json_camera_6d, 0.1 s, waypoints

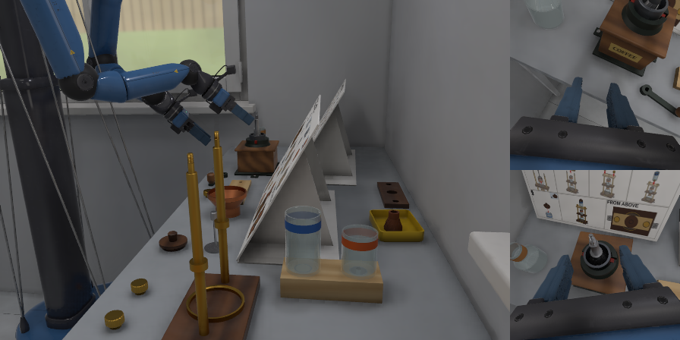R -27 -165 1341, 76 56 34, 22 27 -94, 68. L -164 -103 1419, 72 63 29, 13 28 -95, 37. Base. Camera 397, -3 -96 -28
{"right": {"position": [-0.027, -0.165, 1.341], "rotation": [0.616, -0.783, -0.082, 0.217, 0.269, -0.938], "gripper": 0.068}, "left": {"position": [-0.164, -0.103, 1.419], "rotation": [0.676, -0.726, -0.122, 0.133, 0.284, -0.950], "gripper": 0.037}, "base": [0.000, 0.000, 0.000]}

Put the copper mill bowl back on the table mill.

{"right": {"position": [-0.037, -0.166, 1.310], "rotation": [0.620, -0.779, -0.091, 0.208, 0.275, -0.939], "gripper": 0.028}, "left": {"position": [-0.164, -0.103, 1.419], "rotation": [0.680, -0.723, -0.121, 0.132, 0.283, -0.950], "gripper": 0.037}, "base": [0.001, 0.000, -0.001]}
